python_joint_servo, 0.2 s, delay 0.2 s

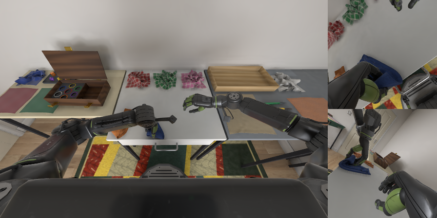R joints 52 60 -75 98 140 -36 -84, 445 -139 852, 12 48 -87, 22 85 49, 24, tips 15 27 124, 21 66 125, 4 67 125, -13 67 122, -27 68 110. L joints 46 28 -74 123 41 -102 80, 315 51 806, -40 2 -92, -91 3 40, 12, tips 15 -38 123, 21 -63 125, 4 -67 125, -12 -63 122, -28 -65 110. Torso joints 401. Base. Head 0 55. Camera 94 -1 1363, 57 0 -82, 0 -100 0
right.servo_j([0.907, 1.041, -1.317, 1.707, 2.438, -0.626, -1.466])
right.gripper.move(0.024)
right.move_thumb(0.015, 0.027, 0.124)
right.move_index(0.021, 0.066, 0.125)
right.move_middle(0.004, 0.067, 0.125)
right.move_ring(-0.013, 0.067, 0.122)
right.move_little(-0.027, 0.068, 0.110)
left.servo_j([0.811, 0.487, -1.284, 2.142, 0.708, -1.782, 1.393])
left.gripper.move(0.012)
left.move_thumb(0.015, -0.038, 0.123)
left.move_index(0.021, -0.063, 0.125)
left.move_middle(0.004, -0.067, 0.125)
left.move_ring(-0.012, -0.063, 0.122)
left.move_little(-0.028, -0.065, 0.110)
torso.move(0.401)
base.move(0.000, 0.000, 0.000)
head.move(-0.002, 0.961)

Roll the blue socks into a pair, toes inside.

right.servo_j([0.906, 1.041, -1.316, 1.706, 2.439, -0.626, -1.468])
right.move_ring(-0.012, 0.067, 0.122)
right.move_little(-0.027, 0.069, 0.110)
left.servo_j([0.896, 0.449, -1.228, 1.922, 1.035, -1.780, 1.315])
left.gripper.move(0.008)
left.move_thumb(0.015, -0.040, 0.123)
left.move_index(0.021, -0.061, 0.124)
left.move_middle(0.004, -0.066, 0.125)
left.move_ring(-0.012, -0.060, 0.122)
left.move_little(-0.027, -0.062, 0.110)
head.move(-0.004, 0.961)
